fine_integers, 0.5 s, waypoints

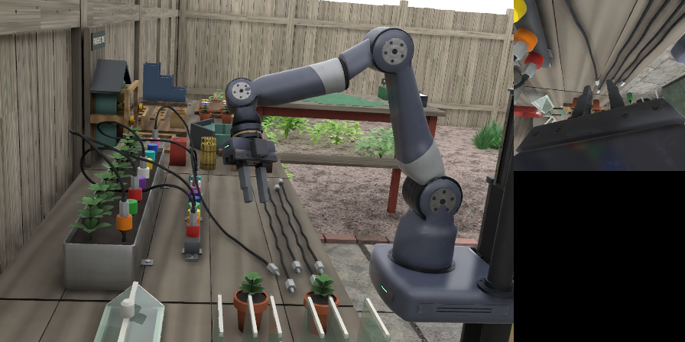R 499 137 112, -15 51 -85, -86 -50 -14, 29. Base. Camera 626 1259 472, -11 -96 -26, -99 9 7
49858,13671,11163,-23635,12959,5548,2919,0,0,0

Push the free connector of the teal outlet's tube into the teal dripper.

48639,21478,6558,-20839,14614,8697,2919,-3,-14,0
